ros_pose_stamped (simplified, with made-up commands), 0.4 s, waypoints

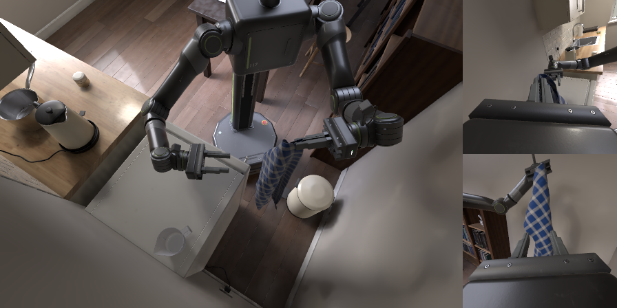R 560 -290 384, 32 95 5, 94 -32 12, 43. L 621 -110 555, -15 -97 -19, -90 21 -37, 3. Camera 836 -354 1103, -38 11 -92, 25 97 1
right_pose: {position: {x: 0.5597, y: -0.2902, z: 0.3836}, orientation: {x: -0.535, y: -0.438, z: -0.611, w: 0.386}}
right_gripper: {position: 0.0427}
left_pose: {position: {x: 0.6212, y: -0.1103, z: 0.5554}, orientation: {x: 0.379, y: -0.670, z: 0.501, w: 0.396}}
left_gripper: {position: 0.0027}

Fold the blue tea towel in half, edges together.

right_pose: {position: {x: 0.5644, y: -0.3061, z: 0.3818}, orientation: {x: -0.505, y: -0.379, z: -0.635, w: 0.445}}
left_pose: {position: {x: 0.6260, y: -0.1254, z: 0.5979}, orientation: {x: 0.468, y: -0.596, z: 0.447, w: 0.474}}
left_gripper: {position: 0.0000}
